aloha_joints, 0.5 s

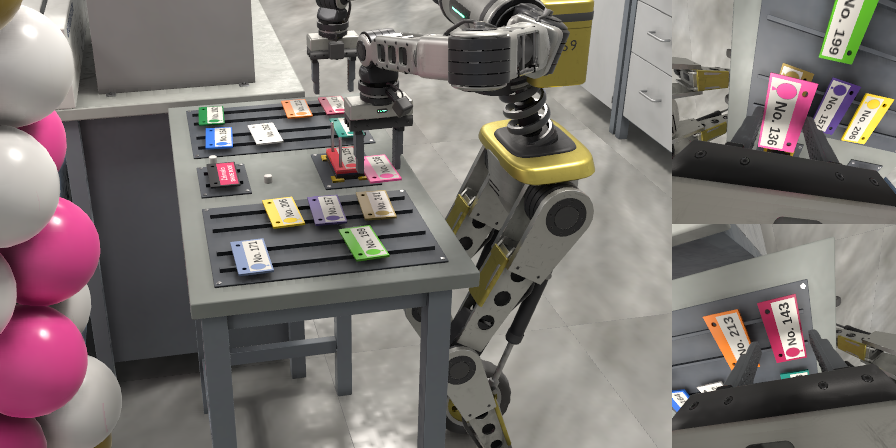R joints 99 90 -107 134 -96 84 -47, 288 -335 53, 0 0 -100, -100 -1 0, 67. L joints 109 54 -112 135 -86 78 -11, 310 182 87, 0 0 -100, 100 3 0, 55. Torso joints 398. Base. Camera 678 1692 765, -17 -87 -46, -98 20 -1
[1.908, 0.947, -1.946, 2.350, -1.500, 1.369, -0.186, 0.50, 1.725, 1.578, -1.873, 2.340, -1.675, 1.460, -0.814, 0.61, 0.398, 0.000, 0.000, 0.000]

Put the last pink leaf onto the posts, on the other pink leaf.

[1.876, 0.509, -1.811, 2.142, -1.389, 1.358, 0.011, 0.45, 1.724, 1.578, -1.875, 2.340, -1.676, 1.457, -0.815, 0.61, 0.399, 0.000, 0.000, 0.000]
